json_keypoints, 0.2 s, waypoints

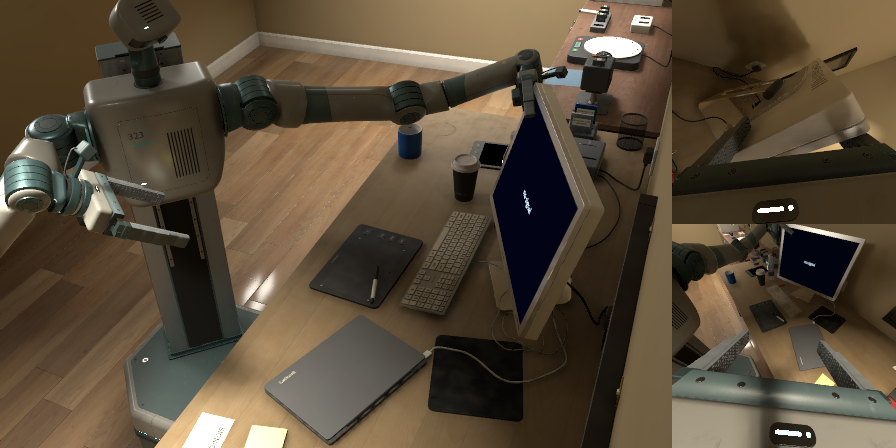R 543 -35 456, -19 78 -60, 98 16 -10, 128. L 369 864 334, 86 -44 -26, 12 -32 94, 128. Camera 1663 -55 1199, -77 24 -59, 33 94 -6
{"right": {"points": [565.5, -128.5, 527.7, 470.4, -46.5, 463.6, 615.8, -23.2, 448.7]}, "left": {"points": [265.8, 916.4, 366.2, 378.0, 839.7, 403.8, 359.7, 887.6, 265.0]}}

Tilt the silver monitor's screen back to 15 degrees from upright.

{"right": {"points": [559.3, -113.0, 518.8, 468.1, -33.6, 446.3, 614.3, -13.4, 435.5]}, "left": {"points": [266.5, 911.7, 365.4, 378.6, 835.5, 404.0, 358.4, 878.6, 263.8]}}
